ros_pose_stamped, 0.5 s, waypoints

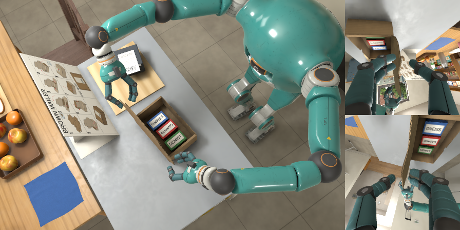R 697 -98 1066, 13 67 -73, -95 -12 -27, 31, tips 0 -24 146, 12 24 147, -12 24 147. L 671 168 974, 33 -66 -68, 94 27 19, 28, tips 0 23 146, 12 -22 146, -12 -22 146. Base. Camera 727 392 2018, -13 -34 -93, -83 55 -8
right_pose: {position: {x: 0.6970, y: -0.0980, z: 1.0659}, orientation: {x: -0.729, y: 0.580, z: 0.170, w: 0.322}}
right_gripper: {position: 0.0306}
right_thumb: {thumb_x: 0.0000, thumb_y: -0.0238, thumb_z: 0.1457}
right_index: {index_x: 0.0115, index_y: 0.0239, index_z: 0.1467}
right_middle: {middle_x: -0.0115, middle_y: 0.0239, middle_z: 0.1467}
left_pose: {position: {x: 0.6715, y: 0.1677, z: 0.9742}, orientation: {x: 0.580, y: 0.708, z: -0.167, w: 0.366}}
left_gripper: {position: 0.0282}
left_thumb: {thumb_x: 0.0000, thumb_y: 0.0231, thumb_z: 0.1455}
left_index: {index_x: 0.0115, index_y: -0.0221, index_z: 0.1465}
left_middle: {middle_x: -0.0115, middle_y: -0.0225, middle_z: 0.1463}
base: {forward: 0.0000, left: 0.0000, turn_left: 0.000}

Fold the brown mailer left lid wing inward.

right_pose: {position: {x: 0.6969, y: -0.0741, z: 1.0334}, orientation: {x: -0.728, y: 0.580, z: 0.170, w: 0.323}}
right_gripper: {position: 0.0153}
right_thumb: {thumb_x: 0.0000, thumb_y: -0.0135, thumb_z: 0.1426}
right_index: {index_x: 0.0115, index_y: 0.0156, index_z: 0.1448}
right_middle: {middle_x: -0.0115, middle_y: 0.0156, middle_z: 0.1448}
left_pose: {position: {x: 0.6749, y: 0.1417, z: 0.9463}, orientation: {x: 0.575, y: 0.714, z: -0.164, w: 0.364}}
left_gripper: {position: 0.0191}
left_thumb: {thumb_x: 0.0000, thumb_y: 0.0185, thumb_z: 0.1451}
left_index: {index_x: 0.0115, index_y: -0.0174, index_z: 0.1464}
left_middle: {middle_x: -0.0115, middle_y: -0.0186, middle_z: 0.1462}
base: {forward: 0.0001, left: 0.0000, turn_left: 0.000}
